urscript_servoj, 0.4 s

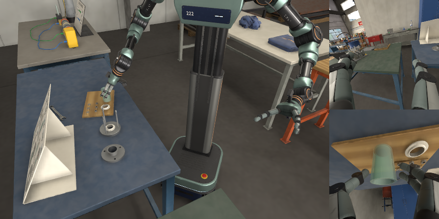R joints -34 37 105 -6 -64 2, 286 -523 70, 23 -53 -82, 92 40 0, 66, tips 0 -42 142, 12 41 142, -12 41 143. L joints -31 47 95 3 30 110, 467 381 248, 91 -40 -7, -41 -87 -28, 126, tips 0 75 145, 12 -74 147, -12 -74 147. Torso joints 933. Base. Camera 1235 228 808, -75 -29 -60, -36 93 0
servoj([-0.5996, 0.6494, 1.8301, -0.0997, -1.1192, 0.0413]) # right
rq_move(121) # right
set_thumb([0.000, -0.042, 0.142]) # right
set_index([0.012, 0.041, 0.142]) # right
set_middle([-0.012, 0.041, 0.143]) # right
servoj([-0.5459, 0.8249, 1.6586, 0.0609, 0.5275, 1.9195]) # left
rq_move(0) # left
set_thumb([0.000, 0.075, 0.145]) # left
set_index([0.012, -0.074, 0.147]) # left
set_middle([-0.012, -0.074, 0.147]) # left
set_torso([0.933])
set_base([0.000, 0.000, 0.0000])

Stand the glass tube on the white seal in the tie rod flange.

rq_move(142) # right
set_thumb([0.000, -0.038, 0.135]) # right
set_index([0.012, 0.036, 0.135]) # right
set_middle([-0.012, 0.036, 0.136]) # right
set_base([0.000, 0.000, 0.0002])
